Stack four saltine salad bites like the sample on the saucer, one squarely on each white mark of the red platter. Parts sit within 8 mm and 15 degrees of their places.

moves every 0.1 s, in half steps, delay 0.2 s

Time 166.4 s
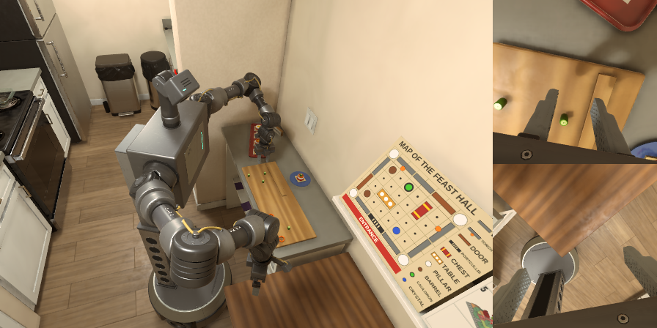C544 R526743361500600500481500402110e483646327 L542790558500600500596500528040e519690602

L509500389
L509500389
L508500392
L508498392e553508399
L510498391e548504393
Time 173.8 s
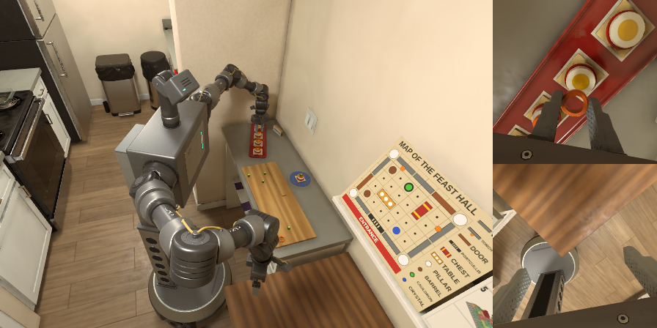C544 R526743361500600500481500402110e483646327 L538791635500600499591500540030e490686619

hold
L500514500
L500530500
L500534500
L502524499
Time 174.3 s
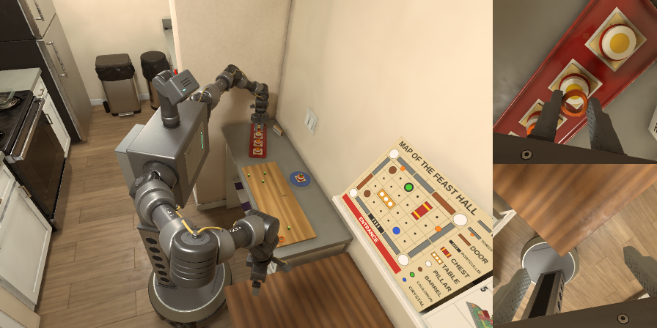C544 R526743361500600500481500402110e483646327 L538792638500600500591500541030e491686618

L500512500
L499506498499500498509
hold
hold
hold
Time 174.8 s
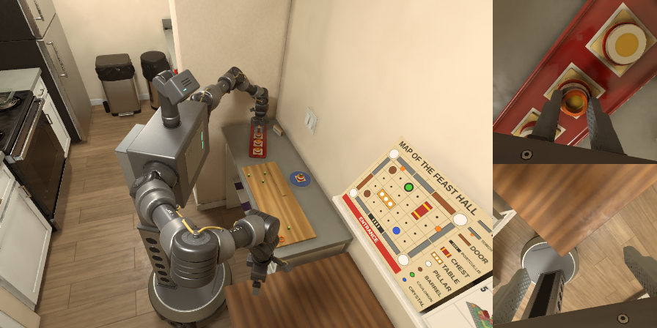C544 R526743361500600500481500402110e483646327 L538797638500600500591500541030e494688617

hold
hold
hold
L500498500
hold
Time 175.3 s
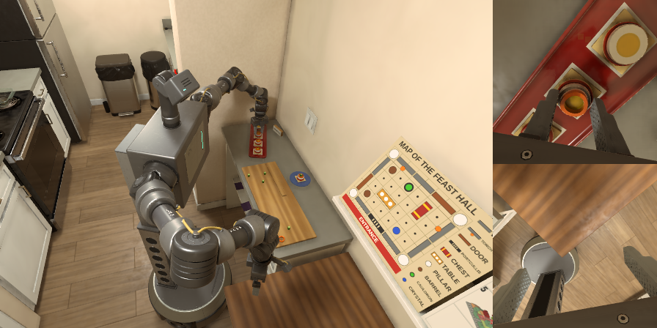C544 R526743361500600500481500402110e483646327 L538798638500600500591500541039e494688617

L500498500
L500486500
L500474496
L502470472
L504472445
